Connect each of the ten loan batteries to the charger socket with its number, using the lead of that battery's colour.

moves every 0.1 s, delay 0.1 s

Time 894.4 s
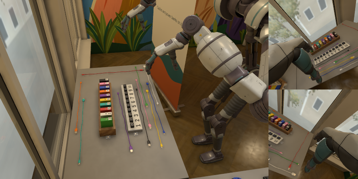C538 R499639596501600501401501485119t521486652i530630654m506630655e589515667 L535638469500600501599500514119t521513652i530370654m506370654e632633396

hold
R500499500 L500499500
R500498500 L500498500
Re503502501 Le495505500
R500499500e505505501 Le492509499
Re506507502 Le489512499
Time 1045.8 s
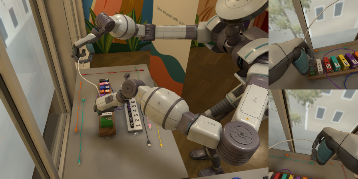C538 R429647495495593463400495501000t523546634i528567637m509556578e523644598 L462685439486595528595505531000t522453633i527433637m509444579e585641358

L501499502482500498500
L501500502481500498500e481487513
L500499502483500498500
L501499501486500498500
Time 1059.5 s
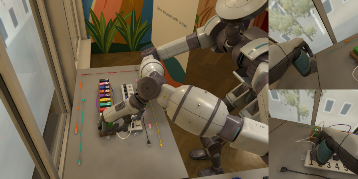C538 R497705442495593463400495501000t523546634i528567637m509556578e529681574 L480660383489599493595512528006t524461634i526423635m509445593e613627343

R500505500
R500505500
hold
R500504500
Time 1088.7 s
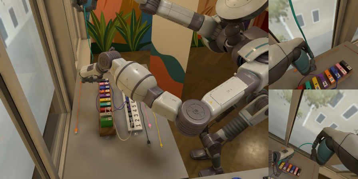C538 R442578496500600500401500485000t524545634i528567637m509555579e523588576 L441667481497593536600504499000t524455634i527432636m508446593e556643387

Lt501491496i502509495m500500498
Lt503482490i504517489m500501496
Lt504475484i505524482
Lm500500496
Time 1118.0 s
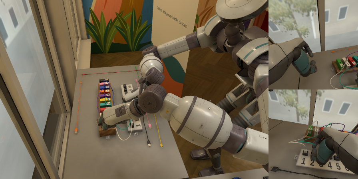C538 R495704450494592461400495502000t523546634i528567637m509555579e532682583 L478660395483593534595505532006t524461633i526423635m509446593e617637342

R500505500
R500505500
R500505500
hold
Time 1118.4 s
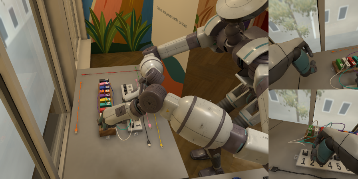C538 R495704451494592461400494502000t523546633i528567637m509555579e532682584 L478660395483593534595505532006t524461633i526423635m509446593e617637342

hold
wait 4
R500499500
R500497500
R500498501
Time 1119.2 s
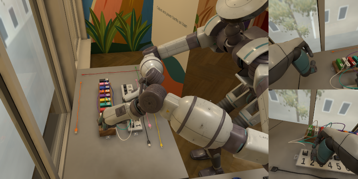C538 R495704451494592461400495502000t523546634i528567637m509555579e532682583 L478660395483593534595505532006t524461633i526423635m509446593e617637342

R500499503
hold
hold
R500500500
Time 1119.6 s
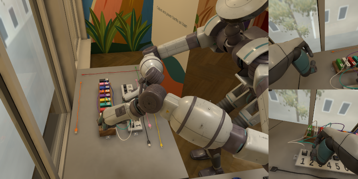C538 R495704451494592461400495502000t523546634i528567637m509555579e532682584 L478660395483593534595505532006t524461633i526423635m509446593e617637342

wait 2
R500502500
R500504500
R500505500
R500505500
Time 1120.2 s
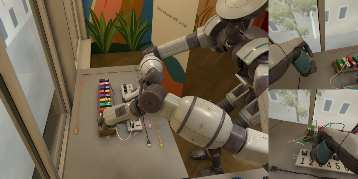C538 R495704451494592461400495502000t523546633i528567637m509555579e532683584 L478660395483593534595505532006t524461633i526423635m509446593e617637342

hold
R500505500
hold
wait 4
R500499500
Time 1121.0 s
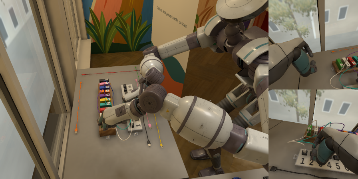C538 R495704452494592460400494502000t523546633i528567637m509555579e532683585 L478660395483593534595505532006t524461633i526423635m509446593e617637342

R500498500
R501498500
R503500500
hold
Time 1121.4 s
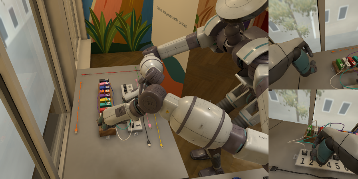C538 R495704452494592461400495502000t523546634i528567637m509555579e532683584 L478660395483593534595505532006t524461633i526423635m509446593e617637342

R501500500
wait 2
R500501500
R500503500
R500504500
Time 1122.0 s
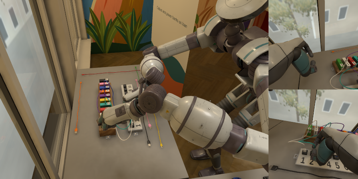C538 R496704452494592461400495502000t523546634i528567637m509555579e532683584 L478660395483593534595505532006t524461633i526423635m509446593e617637342

R500505500
R500506500
R500505500
hold
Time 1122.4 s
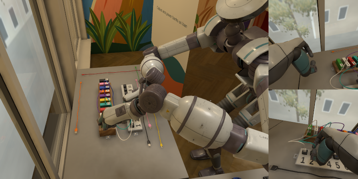C538 R496704452494592460400494502000t523546633i528567637m509555579e533683584 L478660395483593534595505532006t524461633i526423635m509446593e617637342

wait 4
R500505500
hold
hold
R500499500
R500498500
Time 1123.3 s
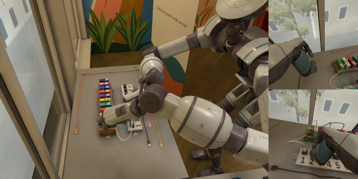C538 R496704452494592461400495502000t523546633i528567637m509555579e533683584 L478660395483593534595505532006t524461633i526423635m509446593e617637342

R498498498
R496499498
hold
hold
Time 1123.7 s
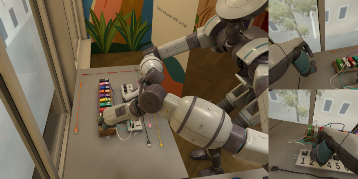C538 R495704451494592461400495502000t523546633i528567637m509555579e532683584 L478660395483593534595505532006t524461633i526423635m509446593e617637342

hold
R500501500
R500503500
R500505500
R500505500
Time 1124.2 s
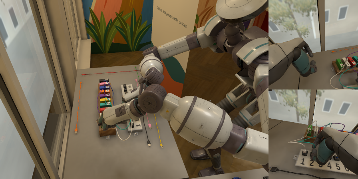C538 R495704451494592461400495502000t523546633i528567637m509555579e533683584 L478660395483593534595505532006t524461633i526423635m509446593e617637342

R500505500
hold
hold
hold
hold
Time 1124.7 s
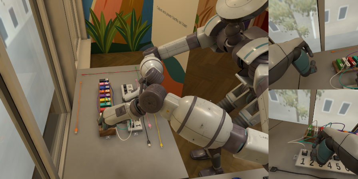C538 R495704451494592461400494502000t523546633i528567637m509555579e533684584 L478660395483593534595505532006t524461633i526423635m509446593e617637342

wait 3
R500499500
R500498499
R503498499
R506499500
R505500501
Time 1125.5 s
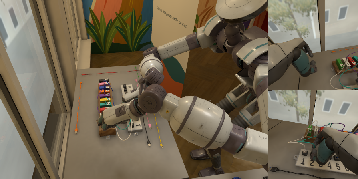C538 R495704451494592461400495502000t523546633i528567637m509555579e533684583 L478660395483593534595505532006t524461633i526423635m509446593e617637342

hold
hold
hold
hold
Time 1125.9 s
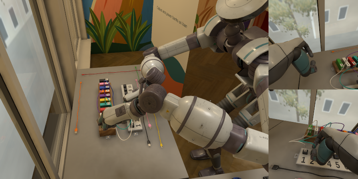C538 R496704451494592461400495502000t523546633i528567637m509555579e533684584 L478660395483593534595505532006t524461633i526423635m509446593e617637342

R500502500
R500504500
R500505500
R500505500
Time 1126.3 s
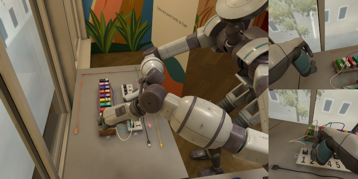C538 R496704451494592461400495502000t523546633i528567637m509555579e533684584 L478660395483593534595505532006t524461633i526423635m509446593e617637342

hold
hold
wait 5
R500499500
R500497500
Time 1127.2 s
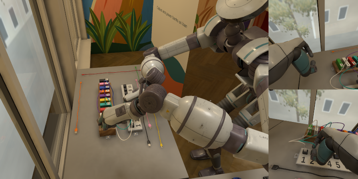C538 R496704451494592461400495502000t523546633i528567637m509555579e533684584 L478660395483593534595505532006t524461633i526423635m509446593e617637342

R498498499
R497499498
hold
hold
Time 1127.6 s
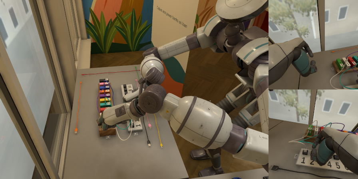C538 R496704451494592461400495502000t523546633i528567637m509555579e533684583 L478660395483593534595505532006t524461633i526423635m509446593e617637342

hold
R499501501
R499502501
R500503500
R500504500
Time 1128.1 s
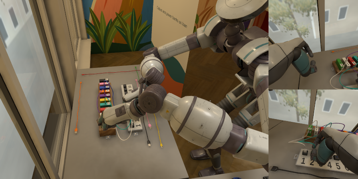C538 R495704451494592461400495502000t523546633i528567637m509555579e533684583 L478660395483593534595505532006t524461633i526423635m509446593e617637342

R500504500
R500503500
R500504500
hold
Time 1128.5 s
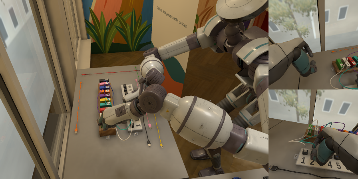C538 R495705451494592461400495502000t523546633i528567637m509555579e533685583 L478660395483593534595505532006t524461633i526423635m509446593e617637342

hold
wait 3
R499505500t506526484i506474480m500501499
R499507500
R500508500
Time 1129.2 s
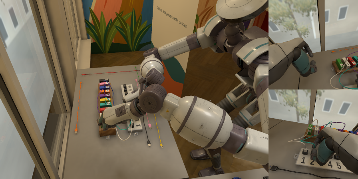C538 R495706451494592461400495502000t522546633i528567637m509556579e534686583 L478660395483593534595505532006t524461633i526423635m509446593e617637342

R500509500
R499510500
R499511500
R499511500
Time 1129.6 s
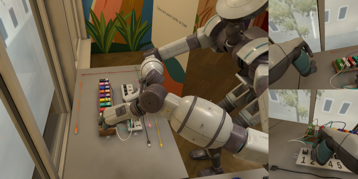C538 R495707451494592460400494502000t522546633i527567637m509556579e534686583 L479660395483593534595506532006t524461633i526423635m509446593e617637342

hold
hold
hold
R499504500t505524486i505477483m500499501 L489501504500505500500t500502500i500498500
R499500500t504513493i503489491m500499506 L479502509500511500500
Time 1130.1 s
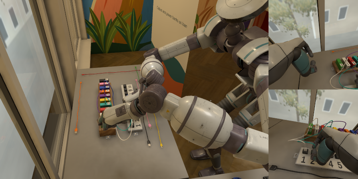C538 R495707451494592461400494502000t522546633i527567637m509556579e534686583 L478660395484593534595506531006t524461633i526423635m509446593e616637343

Rt502499498i500504497m500497510 L471504514500515499500i500498500
R499499499t501494500i498510499m500500509 L469504516500516499500
Rt501493500i495512499m500501508 L468503516501517500500
R500497501t501494501i497508501m500501506 L468503516501517500500
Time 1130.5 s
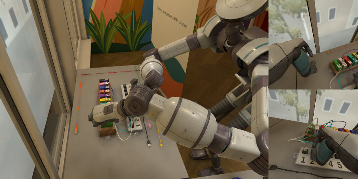C538 R495707451494592461400495502000t524543633i528573635m509554588e534686583 L466661401492593536599504510009t524463634i526421635m509446593e601640349

R499487505t500498500i499502500 L467503516500517500500
R498473510e493485507 L466503517500517500500e457502526
R495460513501499500500e489476508 L467503517500517500500e457500529
R492452515502499500500e487472506 L468503517500517500500e456499533
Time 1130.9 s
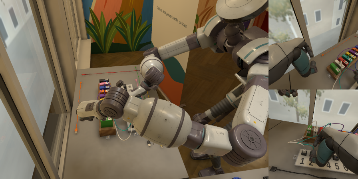C538 R494700453494592461400494502006t524539633i526577635m509555593e531681586 L453663407503592538599504484009t524463634i526421635m509446593e582642360

R489448514503499499500e486469503 L469503516500516500500
R485449513504499499500e486467501 L471503515500515500500
R477454516505498499500e487466503 L476502512500513500500
R470462520506498499500e490468507 L482502509499509501500
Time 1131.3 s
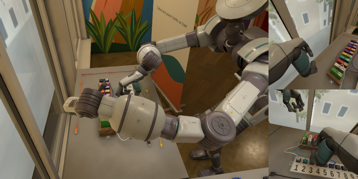C538 R489678459495594465400495500006t524540633i526577635m509555593e526667587 L440664414512592537592504461009t524463634i526421635m509446593e565640375

R462472525506498499500e494474511 L490501505499505501500
R458481527505498500500e497479514
R455492529505499500500e500486517
R454497530505499500500e501488514
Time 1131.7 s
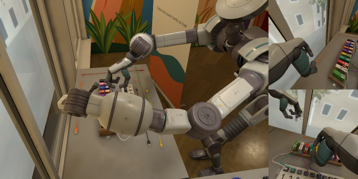C538 R472668471497596473400496497006t524540633i526577635m509555593e524658592 L437664416514592535589504455009t524463634i526421635m509446593e561639379

R454499530504499500500e501489512
R453499531504499500500e501490512
R453500531505499500500e500490508
R454500530505498501500e499489505
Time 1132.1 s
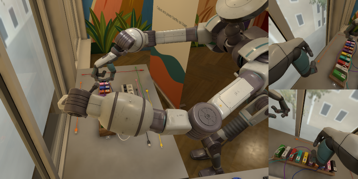C538 R453668484499598479400498495006t524540633i526577635m509555593e524653596 L437664416514593535589504455009t524463634i526421635m509446593e561639379

R454499530505498501500e499489504
R454500530504499501500e498490501
R454504530504499501500e497491497
R455510529505499500500e497493495
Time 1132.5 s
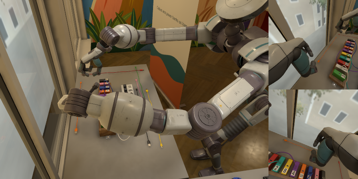C538 R433668497499599486400498492006t524540633i526577635m509555593e523648596 L437664416514593535589504455009t524463634i526421635m509446593e561639379

R459520526505499500500
R465533522505499501500
R473543516504499501500
R481550512503499501500
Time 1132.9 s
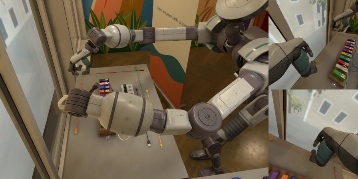C538 R417678508501600493401500489006t524540633i526577635m509555593e522650593 L437664416514593535589504455009t524463634i526421635m509446593e561639379

R487554508503499501500e504519497
R490556506503499501500e504519496
R491554504503500501500e504519494
R492551504502500501500e503519493
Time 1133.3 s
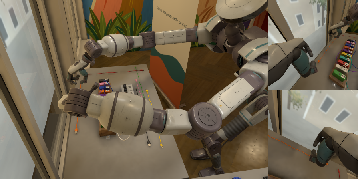C538 R411700512501600498401500488006t524540633i526577635m509555593e524658590 L437664416514593535589504455009t524463634i526421635m509446593e561639379

R494542503502499501500
R496532503
R498517502
hold
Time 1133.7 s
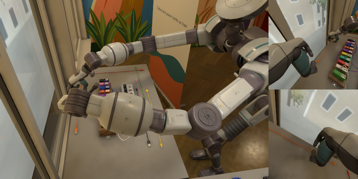C538 R408716513500600500401500487006t524540633i526577635m509555593e525663588 L437664416514593535589504455009t524463634i526421635m509446593e561639379

R500500500
hold
hold
R501502499501500499500
R502504499
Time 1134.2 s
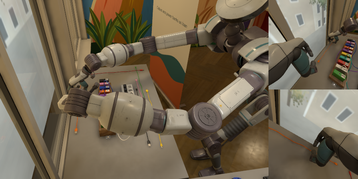C538 R408717513500600500401500487006t524540633i526577635m509555593e525663588 L437664416514593535589504455009t524463634i526421635m509446593e561639379

R502505499
R502506500
R501505500
R500505500
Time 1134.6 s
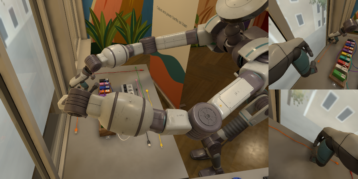C538 R409719513501600501401501487006t524540633i526577635m509555593e525664588 L437664416514592535589504455009t524463634i526421635m509446593e561639379

R500505499
R500506500
R500506500
R500506500
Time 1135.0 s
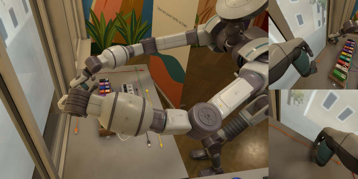C538 R409721513501600501401501487006t524540633i526577635m509555593e525665587 L437664416514592535589504455009t524463634i526421635m509446593e561639379

R500500500
Ri500500501
Ri500500501
hold
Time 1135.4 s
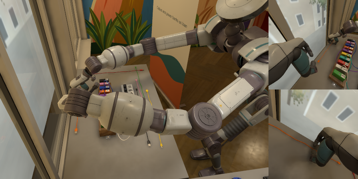C538 R409721513500600501401501487006t524540633i526577635m509555593e525665587 L437664416514593535589504455009t524463634i526421635m509446593e561639379

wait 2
Rt500502500i500498500
Rt500505500i500495500
hold
Ri500495500
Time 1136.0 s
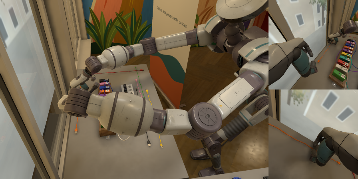C538 R409721513500600501401501487001t524542633i527574635m509555593e525665587 L437664416514593535589504455009t524463634i526421635m509446593e561639379

Rt500503500i500495500
hold
Rt500503500i500495500
Rt500503500i500496500
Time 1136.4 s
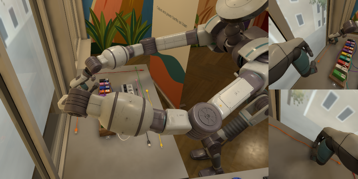C538 R409721513501600501401501487000t524546633i527568635m509555593e525665587 L437664416514593535589504455009t524463634i526421635m509446593e561639379

Rt500504500
R501501500t500504500
Rt500504500i500497500
R500501500t500504500i500496499
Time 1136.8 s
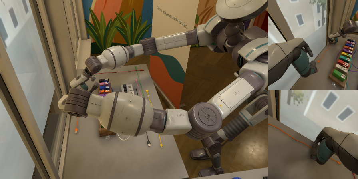C538 R409721513500600501401501487000t524549633i528566635m509555593e525665587 L437664416514593535589504455009t524463634i526421635m509446593e561639379

Rt501505500
Rt501502499i501498499m500500499
Rt501505497i501496497m500500496
Ri501495497m500499496
Rm500499496
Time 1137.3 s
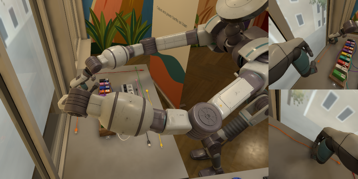C538 R409721513500600501401501487000t524549634i528566636m509555591e525665587 L437664416514593535589504455009t524463634i526421635m509446593e561639379

Rm500500496
R500500500t501506497i501494497m500500496
R500491499t502510495i502491495m500500496
R500479498t502511494i502490494m500500496
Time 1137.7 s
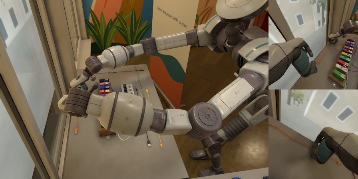C538 R409721513501600501401501487000t524549634i528566636m509554586e525665587 L437664416514592535589504455009t524463634i526421635m509446593e561639379

R500466491499499501500m500500496
R501460484499497501500m500500496
R502458476500496500500m500500497e491480488
R502459471500496500500m500501497e490478484
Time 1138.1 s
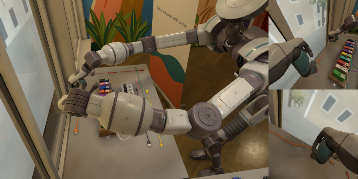C538 R410707508500600500401499484000t524550634i528566636m509554581e523659585 L437664416514593535589504455009t524463634i526421635m509446593e561639379

R502458469500496500500e490478481
R502459469500496500500m500501499e490479478
R502458469500496499500e491478476
R502459468500496500500e492477475
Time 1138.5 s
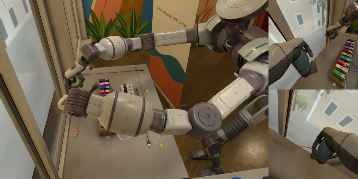C538 R410689495500600500402500479000t524550634i528566636m509555579e519650577 L437664416514592535589504455009t524463634i526421635m509446593e561639379

R502458469500496500500
R502457470500496500500
R502456474500497500500
R501454477500497500500
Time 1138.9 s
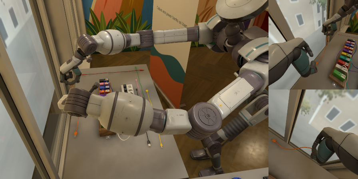C538 R411671482500600500404500473000t524550634i528566636m509555579e517640566 L437664416514592535589504455009t524463634i526421635m509446593e561639379

R501452482500497500500e497469481
R501450487500497501500
R501450494500497501500
R502452497500497500500 L500499503
